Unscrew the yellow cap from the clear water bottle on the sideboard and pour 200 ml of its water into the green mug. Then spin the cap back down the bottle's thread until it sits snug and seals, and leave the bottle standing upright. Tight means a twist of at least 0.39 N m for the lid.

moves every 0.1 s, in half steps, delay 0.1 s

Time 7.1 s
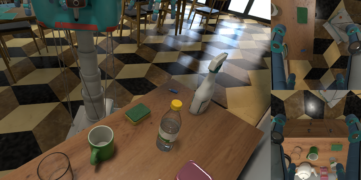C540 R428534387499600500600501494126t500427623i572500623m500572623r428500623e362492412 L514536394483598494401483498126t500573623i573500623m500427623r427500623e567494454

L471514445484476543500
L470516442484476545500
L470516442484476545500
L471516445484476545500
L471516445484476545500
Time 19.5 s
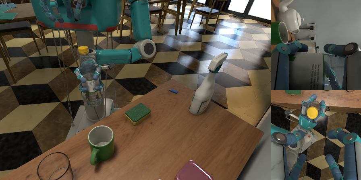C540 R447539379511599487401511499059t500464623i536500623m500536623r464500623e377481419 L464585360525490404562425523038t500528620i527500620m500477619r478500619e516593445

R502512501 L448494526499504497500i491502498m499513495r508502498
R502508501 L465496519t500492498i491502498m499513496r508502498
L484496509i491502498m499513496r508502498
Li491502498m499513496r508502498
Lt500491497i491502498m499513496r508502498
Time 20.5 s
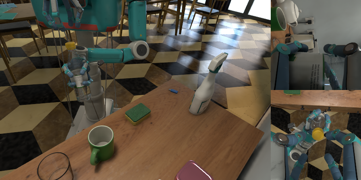C540 R447546377512598487401513501051t500468623i532500623m500532623r468500623e377484418 L454584364523489403562425523038t500528620i527500620m500477620r478500619e508595446

R498544495501504496500t500514495i479500492m500479492r521500492 Li491502498m499513495r508502498
R501534498t500501500i500500501m500500501r500500501 Lt500491497i491502498m499513496r507502498
R503526499t500496501i506500502m500506502r494500502 Li491502498m499512496r507502498
R503520499 Li491502498m499512496r508502498
R500512500t500497501 Li491502498m499513496r508502498
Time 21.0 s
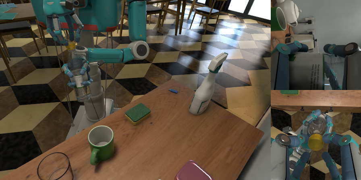C540 R447556376514598488401515503039t500473622i525500622m500525622r475500622e376489415 L454584364523489403562425523038t500528620i527500620m500477619r478500619e508595446

R500504500 Lt500492498i491502498m499513496r507502498
R501498503 Li491502498m499513496r507502498
Li491502497m498513495r507502498
R501496503501500498500 Lt500491497i491503498m498513496r507502498
Li491503498m498513496r507502498
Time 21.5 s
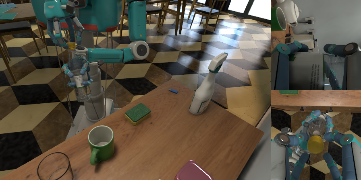C540 R448558376514598488401515503046t500470623i530500623m500530623r470500623e377491415 L454584364523489403562425523038t500528620i527500619m500477619r478500619e508595446

Li492503498m498513496r507502498
Rt500505500i496500500m500496500r504500500 Lt500492497i492503498m498513495r507502498
Li492503498m498513495r507502498
Rt500505500i496500500m500496500r504500500 Li492503498m498513495r507502498
Rt500505500i496500500m500496500r504500500 Li492503498m498512496r507502498
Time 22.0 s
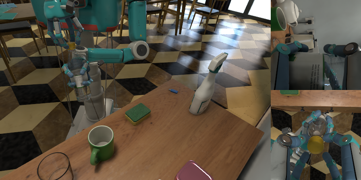C540 R448558376515598488401515503039t500474623i527500623m500527623r473500623e376491415 L454584364523489403562425523037t500528620i527500619m500477619r478500619e508595446

Rt500505500i496500500m500496500r504500500 Li492503498m498512496r507502498
Rt500505500i496500500m500496500r504500500 Li492503498m498512496r507502498
Rt500499500i496500500m500496500r504500500 Lt500491497i492503498m498512496r507502498
Ri496500500m500496500r504500500 Li492503498m498512496r507502498
Ri495500500m500495500r505500500 Lt500492498i492503498m498512496r507502498
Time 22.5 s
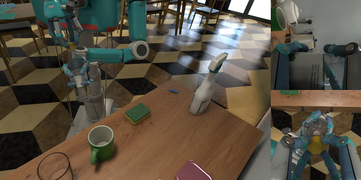C540 R448558375515598488401516503031t500478624i522500623m500522623r478500623e376491415 L454584364523489403561424523037t500527620i527500619m500477619r478500619e508595446

Rt500502500i499500500m500499500r501500500 Li492503498m498512496r507502498
Rt500514494i482500491m500483491r518500491 Li492503498m498512496r507502498
Rt500525486i467500478m500468478r533500478 Lt500491497i492503498m498512496r507503498
Rt500531478i459500465m500460466r540500465 Li492503498m498512496r507503498
Rt500530480i460500467m500462468r539500467 Li492503498m498512496r507503498
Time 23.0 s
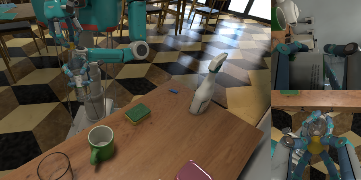C540 R448558375515598488401515503025t500480622i519500623m500518622r481500622e376491415 L454584364523489403561425523037t500528620i527500619m500477619r478500619e508595446

Rt500529480i461500467 Li492503498m498512496r507503498
Rr538500469 Li492503498m498512496r507503498
Li492503498m498512496r507503498
Li492503498m498512496r507503498
Li492503498m498512496r507503498
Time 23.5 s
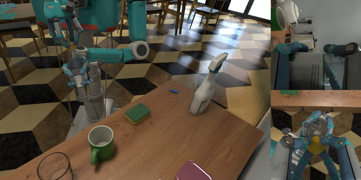C540 R448558375515598488401516503025t500480622i519500622m500518622r481500622e376491415 L454584364523489403562425523037t500528620i527500619m500477619r478500619e508595446

Li492503498m498512496r507503498
Li492503498m498512496r507503498
R499494502 Li492503498m498512496r507503498
Li492503498m498512496r507503498
Li492503498m498512496r507503498
Li492503498m497512496r507503498
Li492503498m497512496r507503498
R499494504497498501500 Li492503498m497512496r507503498
R499494502497486501500 Li492503498m497512496r507503498
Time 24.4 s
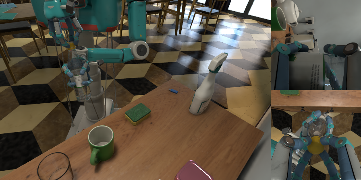C540 R448558375515598488401516502024t500480622i519500622m500518622r481500622e376491415 L454584364523489403561424523037t500528620i527500619m500477619r478500619e508595446

R499494502495470502500 Li493503499m497512496r507503498
R499494502492456504500i460501466r538501469 Li493503498m497512496r507503498
R499494502492448506500 Li492503498m497512496r507503498
R499492502489438507500e499504497 Li492503498m497511496r507503498
R499492502487426508500i461501467m500462469r538501469e499504497 Li492503499m497511497r507503499
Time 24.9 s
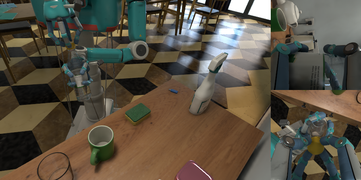C540 R448558375516598489406511468024t500480622i519500622m500518622r481500622e375493414 L455584364524489404561425524036t500527619i527500619m500478619r478500619e507595446

R499492502483408511500e498510495 Li492503499m497511497r507503499
R500492500483396513500e496514494 Li492503498m497511496r508503498
R502494501481392512500e496514494 Li492503498m497512495r509503497
R501494503481390510500i461501467r538501469 Li492503498m497512495r509503497
R499492502483390511500i461501467r538501469 Li493503499m497511497r508503498
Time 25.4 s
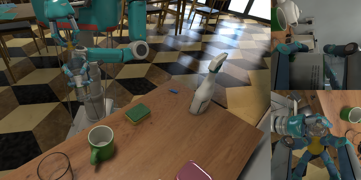C540 R448558375515598488468494406024t500480622i519500622m500518622r481500622e375496412 L454584364523490403561424523036t500527619i527500619m500478619r478500619e507595446

R499492502481392512500i461501467r538501469e497508497 Li493503499m497511497r508503499
R501494503481390512500i461501466r538501469e499508497 Li492503498m497511496r508503498
R501492503481390510500i461501466r538501469 Li492503498m497512496r508503498
R501492503483392511500i461501466r538501469 Lt500492498i492503498m497512496r509503497
R499494502483392513500i461501466r538502469e501506498 Li492503498m497511496r508503497
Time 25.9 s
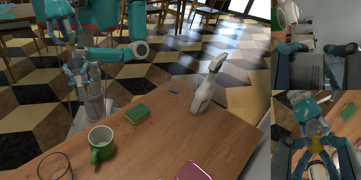C540 R448557375515598488565481426024t500481622i519500622m500518622r481500622e373500411 L454584364523490403561424522036t500527619i527500619m500478619r478500619e508595446

R501494503481390512500i461502466r538502469 Li492503498m497511496r508503497
R501492504481390510500i460502466r538502469 Lt500492497i492503498m497511496r508503498
R499494504483390511500i460502466r538502469e497508497 Li493503498m497511496r507503498
R499494502483392511500i460502466r538502469 Li493503499m497511497r507503499
R501494503483392513500t500528481i460502465r538502469 Li493503499m497511497r507503499
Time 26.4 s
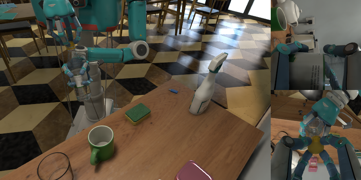C540 R448557375515598488597487521024t500481622i519500623m500518622r482500622e373502410 L454584364523490403561424522036t500527619i526500619m500478619r478500619e508595446

R501492504481390512500i460502465r538502469 Li493503498m497511496r508503498
R499492504483392511500i460502465r538502469e496504499 Li492503498m496512496r509503497
R497494503483392511500i460502465r538502469e496502499 Li492503498m496512496r509503497
R499494504481392512500i460502465r538502469 Li493503499m496512497r508503498
R499492504481390512500i460502465r538502469 Li493503499m496512496r508503498
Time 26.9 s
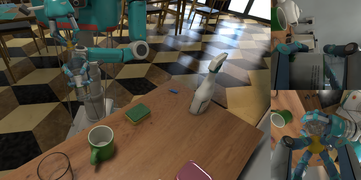C540 R448557376515598488533506594024t500481622i519500622m500519622r481500622e373504410 L454584364523490403561424522036t500527619i527500619m500478619r478500619e508595446

R499490504483390513500i460502465r538502469e498502499 Li493503499m496512496r508503498
R497490501483396511500i460502465r538502469e498498499 Li492503498m496512496r508503498
R497492503486414510500i460502465m501462468r538502469 Li492503498m496512496r508503498
R499494504491438507500i460502465m501462468r538502469 Li492503498m496512496r508503498
R499496502494466504500i460502465m501462468r538503469 Li492503498m496512496r508503498
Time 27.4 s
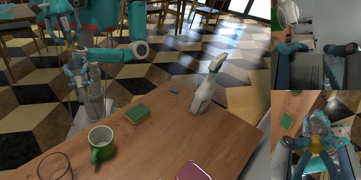C540 R447555376516598488445519581024t500481622i519500622m500518622r481500622e372505410 L455585364523489403561424523036t500527619i527500619m500477620r478500619e508595446

Ri460502465r538503469 Li492503498m496512496r508503498
Ri460502465r538503469 Li492503498m496512495r508503498
Ri460502465m501462468r538503469 Li492503498m496512495r508503498
Ri460502465m501462468r538503469 Li493503498m496512496r508503498
Ri460503465r538503470 Li493503498m496511496r508503498
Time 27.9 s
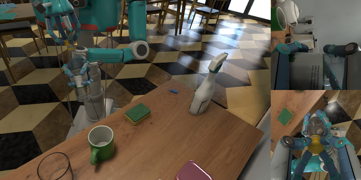C540 R447555376516598488437519575024t500481622i519500622m500518622r481500622e372506409 L454584364523489403562425523036t500527619i527500619m500478619r478500619e508595446

Ri460503465r538503470 Li493503499m496511497r508503498
R501498504i460503464m501462468r538503469 Li493503499m496511497r508503498
Ri460503464m501462468r538503469 Lt500493498i493503499m496512496r508503498
Ri460503464m501462468r538503469 Li492503498m496512496r508503498
Rt500528482i460503465m501462468r538503469 Li492503498m496512496r508503498
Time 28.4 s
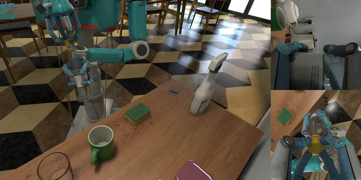C540 R447556376516598488437519575024t500481622i519500622m500518622r481500622e372506409 L454584364523489403562425523037t500527619i527500620m500477620r478500619e508595446

Ri460503465m501462468r538503469 Li492503498m496512496r508503498
R499488504i460503464m501462468r538503469 Li492503498m496512496r508503498
R496472505i460503464m501462468r538503469 Li492503499m496512496r508503498
R495458509i460503464m501462468r538503469 Li493503499m496512496r508503498
R493454508i460503464m501462468r538503469 Li492503499m496512496r508503498
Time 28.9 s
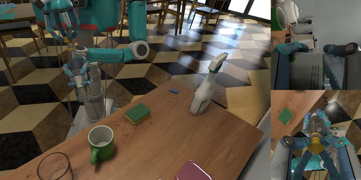C540 R447552376516598488437519576024t500481622i519500622m500518622r481500622e371504410 L454584364523489403562425523037t500527619i527500620m500477620r478500619e508595446

R493456508i460503464m501461468r538503469 L514494497i492503498m496512496r508503498
R494464506i460503464m501461468r538503469 L537492486504500499500i492503498m496512496r508503498
R496474505t500527482i460503464m501461468r538503469 L562490475507500498500i492503498m496512496r508503498
Ri460503464m501461468r538503469 L580490467510498497500i492503498m496512496r508503498e564482493
R501494503i460503464m501461468r538503470 L590490462510498495500i492503498m496512496r508503498e571476492
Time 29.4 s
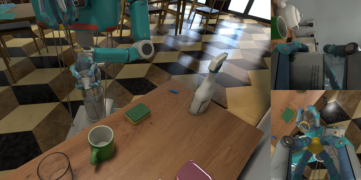C540 R445543378516598488437519576024t500481622i519500622m500518622r481500622e370500411 L464584360523492403561423520037t500527619i527500620m500477620r478500619e514594446

Ri460503464m501461468r538503470 L595490460510500497500i492503498m496512496r508503498e572472496
Ri460503464m501461468r538503470 L596492458510500495500i492503498m496512496r508503498e569470497
Ri460503464m501461468r538503470 L595494453512498490500i493503498m496512496r508503498e564464493
Ri460503464m501461468r538503469 L585502446512498483500i493503498m496512496r508503498
Ri460503464m501461468r538503470 L577510439513500475500i493503499m496512496r508503498
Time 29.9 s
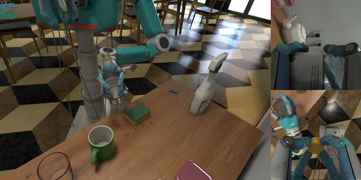C540 R446543378516598488437519576024t500481622i519500622m500518622r481500622e370499411 L490583347523500403555417513037t500527619i527500619m500477620r478500619e533586444

Ri460503464m501461468r538503470 L561516437513500469500i493503499m496512496r508503498
Ri460503463m501461467r538503469 L542520441512498466500i493503499m496512496r508503498
Ri460503463m501461467r538503469 L523524449510498465500i492503498m496512496r508503498
Ri460503464m501461468r538504470 L515526452510500465500i492503498m496512496r508503498
Ri460503464m501461468r538504470 L511526457510500465500i492503498m496512496r508503498
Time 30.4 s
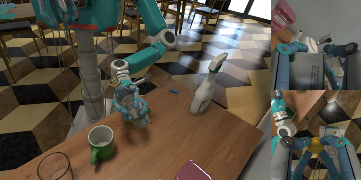C540 R446543378516598488437519576024t500481622i519500622m500518622r481500622e370499411 L502590331525503403527404504037t500527619i527500620m500477620r478500619e537577436

Ri460503464m501461468r538504470 L512524462509500463500i492503498m495512496r508503498
Ri460503463m501461467r538504469 L511522470509500463500i492503498m495512496r508503498
Ri460503463m501461467r538504469 L515520482509500463500i493503498m495512495r508503498
Ri460503463m501461467r538504469 L515518493508500465500i493503498m495512495r508503498
Ri460503464m501461468r538504470 L516516502510500465500i493503499m495512496r508503498
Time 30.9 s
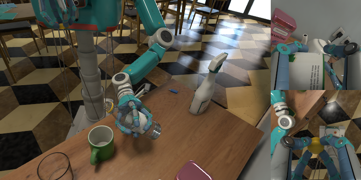C540 R446543378516598488437519576024t500481622i519500622m500518622r481500622e370499411 L506597322526502403492400496036t500527619i527500619m500478619r478500619e533574430

Ri460503463m501461467r538504469 L513514505510500467500i493503499m495511497r508503498
Ri460503463m501461467r538504469 L511514504508500471500i493503499m495511497r508503498
Ri460503463m501461467r538504469 L509512503507500475500i492503498m495512496r508503498
Ri460503463m501461467r538504469 L507508505506500479500i492503498m495512496r508503498
Ri460503463m501461467r538504469 L505504504503500486500i492503498m495512496r508503498
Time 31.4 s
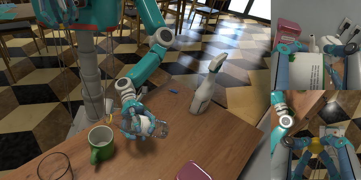C540 R446543378516598488437519576024t500481622i519500622m500518622r481500622e370499411 L509602322526502404466407489037t500527619i527500619m500477620r478500619e533573429

Ri460503463m501461467r538504469 Li493503498m495512496r508503498
Rt500527483i460503463m501461467r538504469 L499496502501500498500i493503499m495512496r508503498
Ri460503463m501461467r538504469 Li493503499m495512496r508503498
Ri460503463m501461467r538504469 Li493503499m495512496r508503498
Ri460503463m501461467r538504469 L501502503503500492500i492503498m495512496r508503498
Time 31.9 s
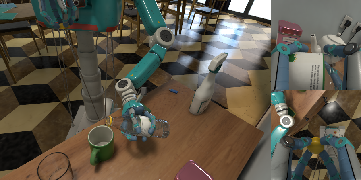C540 R446543378516598488437519576024t500481622i519500622m500518622r481500622e370499411 L510603322526501404462408488037t500527619i527500620m500477620r478500619e533573429

Ri460504463m501461467r538504469 L503510503505500481500i492503498m495512496r508503498
Ri460504463m501461467r538504469 L503508503507500475500i492503498m495512496r508503498
Ri460504463m501461467r538504469 L501494503508500473500i493503498m495512496r508503498
Ri460504463m501461467r538504469 L501482503506500470500i493503498m495512496r508503498
Ri460504463m501461467r538504469 L499472502506500470500t500486496i482500494m500522491r518500493
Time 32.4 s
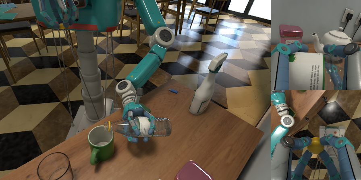C540 R446543378516598488437519576024t500481622i519500622m500518622r481500622e370499411 L510604322527501404444418484037t500527619i527500619m500477620r478500619e533573428

Ri460504463m501461467r538504469 L497474501506500479500
Ri460504463m501461467r538504469
Ri460504463m501461467r538504469 L501492503501500498500t500486496m500521491r517500494
Ri460504463m501461467r538504469
Ri460504463m501461467r538504469
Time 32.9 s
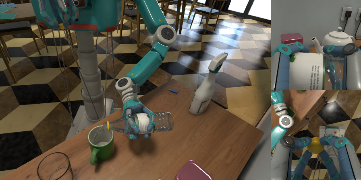C540 R446543378516598488437519576024t500481622i519500622m500518622r481500622e370499411 L510601322527500404435427482034t500526620i524500619m500479619r480500618e535570427

Ri460504463m501461467r538504470 L499496502
Ri460504463m501461467r538504469
Rt500526483i460504463m501461467r538504469
Ri460504463m501461467r538504469
Ri460504463m501461467r538504470
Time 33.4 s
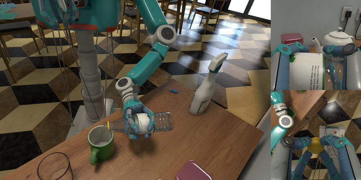C540 R446543378516598488437519576024t500481622i519500622m500518622r481500622e370499411 L510601322527500404435426482034t500526620i524500619m500479619r480500618e535570427

Ri460504463m501461466r538504469
Ri460504463m501461466r538504469
Ri460504463m501461467r538504469
Ri460504463m501462469r538504470
Ri460504463m501462469r538504470
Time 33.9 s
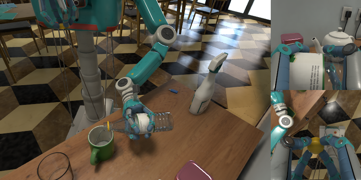C540 R446543378516598488437519576024t500480622i519500622m500518621r481500622e370499411 L510601322527500404435426482034t500526620i524500619m500479619r480500618e535570427

Ri460504463m501461468r538504469
Ri460504463m501461468r538505469
Ri460504463m501461468r538505469
Ri460504462m501462468r538505469
Ri460504462m501462468r538505469
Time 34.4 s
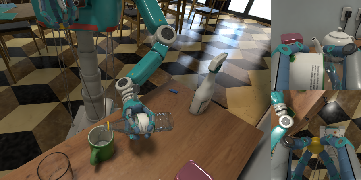C540 R446543378516598488437519576024t500480622i519500622m500518621r481500622e370499411 L510601322527500404435426482034t500526620i524500619m500479619r480500618e535570427

Ri460504463m501462468r538505469
Ri460504463m501461468r538505469
Ri460504463m501461468r538505469
Ri460504463m501462468r538505469
Ri460504463m501462468r538505469
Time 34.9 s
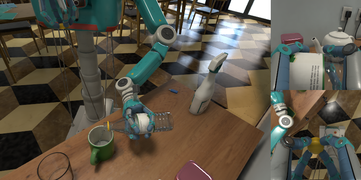C540 R446543378516598488437519576024t500480622i519500622m500518621r481500622e370499411 L510601322527500404435426482034t500526620i524500619m500479619r480500618e535570427

Ri460504463m501462468r538505469
Ri460504463m501462468r538505469
Ri460504463m501462468r538505469
Ri460504463m501462468r538505469 L499494502501500496500
Ri460504463m501462468r538505469 L497486501502500488500
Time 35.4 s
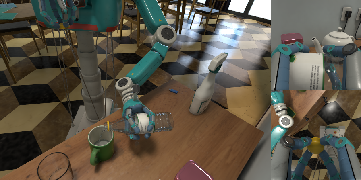C540 R446543378516598488437519576024t500480622i519500622m500518621r481500622e370499411 L510601322527500404435427482034t500526620i524500619m500479619r480500618e535570427

Ri460504463m501462468r538505469 L497480501504500484500
Ri460504463m501462468r538505469
Ri460504463m501462469r538505469 L499494504
Ri460504463m501462469r538505469
Ri460504463m501461469r538505469
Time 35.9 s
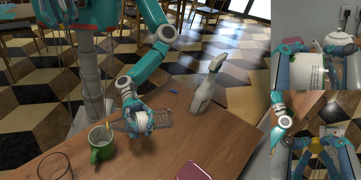C540 R446543378516598488437519576024t500480622i519500622m500518621r481500622e370499411 L510599322527500404429432480034t500526620i524500619m500479619r480500618e535569426

Ri460504463m501461468r538505469
Ri460504463m501462469r538505469
Ri460504463m501462469r538505469
Rt500526484i460504463m501462469r538505469
Ri460504463m501461469r538505469
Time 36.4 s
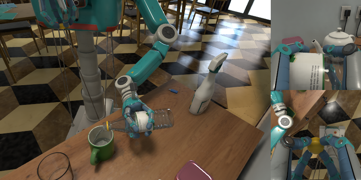C540 R446543378516598488437519576024t500480622i519500622m500518621r481500622e370499411 L510599323527500404429432480034t500526620i524500619m500479619r480500618e535569427

Ri460504463m501461469r538505469
Ri460504463m501462469r538505469
Ri460504463m501462469r538505469
Ri460504463m501461469r538505469
Ri460504463m501461469r538505469
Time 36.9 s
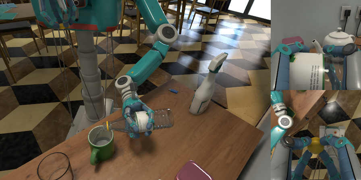C540 R446543378516598488437519576024t500480622i519500622m500518621r481500622e370499411 L510599323527500404429432480034t500526620i524500619m500479619r480500618e535569427

Ri460504463m501462469r538505469
Ri460504463m501462469r538505469
Ri460504463m501461469r538505469
Ri460504463m501461469r538505469
Ri460504463m501462469r538505469
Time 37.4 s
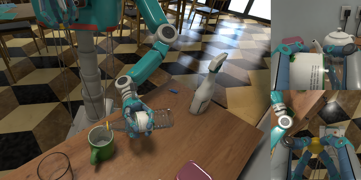C540 R446543378516598488437519576024t500480622i519500622m500518621r481500622e370499411 L510599323527500404429432480034t500526620i524500619m500479619r480500618e535569427

Ri460504463m501462469r538505469
Ri460504463m501462469r538505469
Ri460505463m501461469r538505469
Ri460505463m501461469r538505469
Ri460505463m501462469r538505469
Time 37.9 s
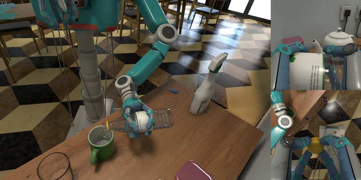C540 R446543378516598488437519576024t500480622i519500622m500518621r481500622e370499411 L510599323527500404429432480034t500526620i524500619m500479619r480500618e535569427

Ri460505463m501462469r538505469
Ri460505463m501462469r538505469
Ri460505463m501461469r538505469
Ri460505463m501462469r538505469
Ri460505463m501462469r538505469 L499492502501500496500
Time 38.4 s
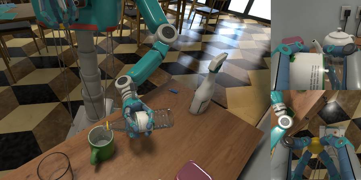C540 R446543378516598488437519576024t500480622i519500622m500518621r481500622e370499411 L510599323527500404429432480034t500526620i524500619m500479619r480500618e535569427

Ri460505463m501462469r538505469 L497488501503500492500
Ri460505463m501462469r538505469 L499490502500500494500
Ri460505463m501462469r538505469 L499494502
Ri460505463m501462469r538505469
Ri460505463m501462469r538505469
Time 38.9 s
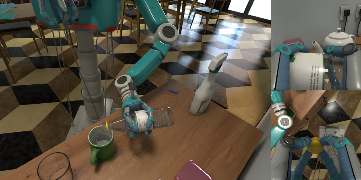C540 R446543378516598488437519576024t500480622i519500622m500518621r481500622e370499411 L509598322527499404427435480034t500526620i524500619m500479619r480500618e536568426

Ri460505463m501462469r538505469
Ri460505463m501462469r538505469
Ri460505463m501462469r538505469
Ri460505463m501462469r538505469
Ri460505463m501462469r538505469
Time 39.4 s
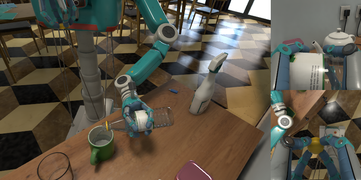C540 R446543378516598488437519576024t500480622i519500622m500518621r481500622e370499411 L509598322527499404427435480034t500526620i524500619m500479619r480500618e536568426

Ri460505463m501462469r538506469
Ri460505463r538506469
Ri460505463r538506469
Ri460505463r538506469
Ri460505463r538506469
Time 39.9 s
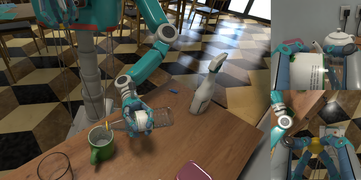C540 R446543378516598488437519576024t500480622i519500622m500518621r481500622e370499411 L509598322527499404427435480034t500526620i524500619m500479619r480500618e536568426

Ri460505463r538506469
Ri460505463m501462470r538506469
Ri460505463m501462470r538506469
Ri460505462m501462469r538506468
Ri460505462m501462469r538506468
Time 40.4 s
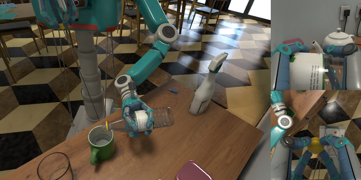C540 R446543378516598488437519576024t500480622i519500622m500518621r481500622e370499411 L509598322527499404427435480034t500526620i524500619m500479619r480500618e536568426

Ri460505462m501462469r538506468
Ri460505463m501462470r538506469
Ri460505463m501462470r538506469
Ri460505462m501462469r538506468
Ri460505462m501462469r538506468
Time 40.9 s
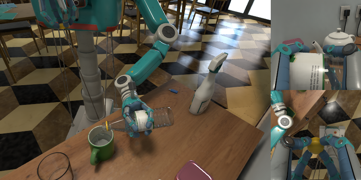C540 R446543378516598488437519576024t500480622i519500622m500518621r481500622e370499411 L509598322527499404427435480034t500526620i524500619m500479619r480500618e536568426

Ri460505462r538506468
Ri460505463m501462470r538506469 L501498503
Ri460505462m501462470r538506468 L501500503501500503500
Ri460505462r538506468 L503508503498500512500
Ri460505462m501462469r538506468 L503522503495500526500
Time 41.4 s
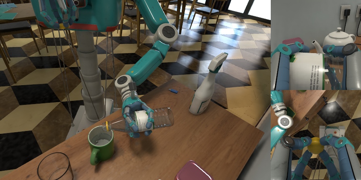C540 R446543378516598488437519576024t500480622i519500622m500518621r481500622e370499411 L510598322527500404428434480034t500526620i524500619m500479619r480500618e536568426

Ri460505462r538506468 L503532503492500533500
Ri460505462m501462470r538506468 L501532503492500535500
Ri460505462m501462470r538506468 L499516502492500535500
Rt500525484i460505462m501462470r538506468 L496490501492500535500
Ri460505462r538506468 L494474500492500535500
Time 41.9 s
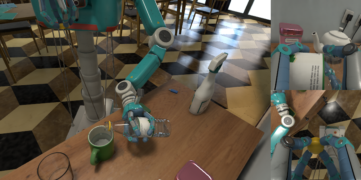C540 R446543378516598488437519576024t500480622i519500622m500518621r481500622e370499411 L510605323527501404453413486034t500526620i524500619m500479619r480500618e532573428

Ri460505462m501462469r538506468 L492472499492500535500
Ri460505462m501461469r538506468 L494478500495500526500
Ri460505462m501462469r538506468
Ri460505462r538506468 L501494503499500502500
Ri460505462m501462470r538506468
